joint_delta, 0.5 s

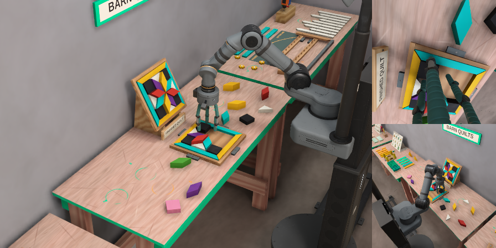R joints 9 -39 42 99 -11 46 47, 555 174 38, 0 0 -100, -49 -87 0, 71. Torso joints 764. Base. Camera -423 1917 1377, 44 -70 -55, -85 -53 0

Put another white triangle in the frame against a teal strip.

R499507472496489538483500
